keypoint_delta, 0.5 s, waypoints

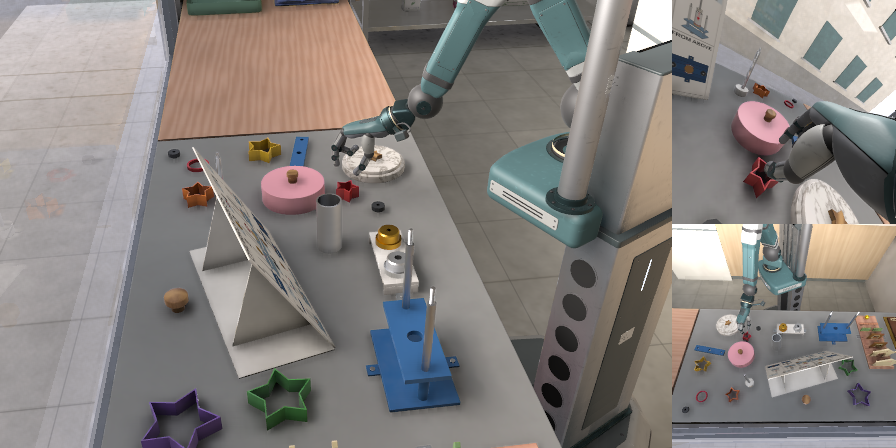R 19 783 1365, -30 95 -8, -89 -25 38, 21, tips 16 21 124, 16 70 125, 6 43 73. Base. Camera 873, 0 57 82, 100 1 0

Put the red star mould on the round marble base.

R499517499504501499495498502t500498501i500506500m500500501 B500500499
